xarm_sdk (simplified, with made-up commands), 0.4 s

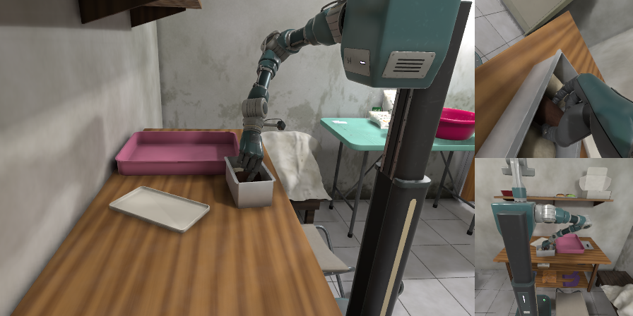R 337 -126 58, 28 3 -96, -8 100 0, 23, tips 15 21 124, 16 72 125, 6 45 62, -11 42 56, -22 42 51. Base. Camera 474 762 476, -11 -92 -37, -99 10 3
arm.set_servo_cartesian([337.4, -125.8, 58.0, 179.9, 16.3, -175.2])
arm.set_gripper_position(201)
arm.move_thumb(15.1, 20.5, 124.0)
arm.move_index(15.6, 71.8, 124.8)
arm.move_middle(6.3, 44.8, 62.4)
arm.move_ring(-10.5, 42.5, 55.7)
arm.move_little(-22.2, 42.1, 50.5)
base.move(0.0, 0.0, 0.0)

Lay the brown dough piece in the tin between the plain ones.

arm.set_servo_cartesian([337.4, -125.8, 58.8, 179.9, 16.3, -175.2])
arm.set_gripper_position(211)
arm.move_thumb(15.1, 19.4, 124.0)
arm.move_index(15.5, 72.9, 124.8)
arm.move_middle(6.3, 44.8, 62.3)
arm.move_ring(-10.8, 42.7, 55.6)
arm.move_little(-21.8, 42.1, 50.4)
base.move(-0.1, 0.1, 0.0)
